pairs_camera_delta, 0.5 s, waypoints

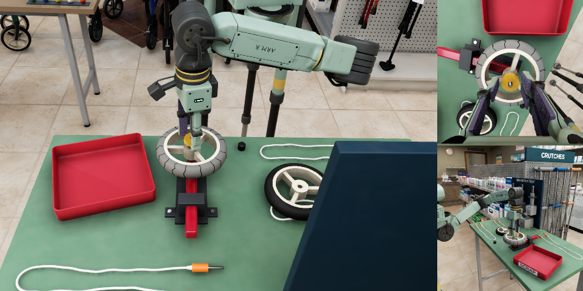R -56 -23 829, -5 73 68, -32 -66 68, 42. Camera 670, 6 -73 -68

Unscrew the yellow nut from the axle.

position x=+0 y=+0 z=+0 rotation rx=-3.3 ry=+46.6 rz=+43.7
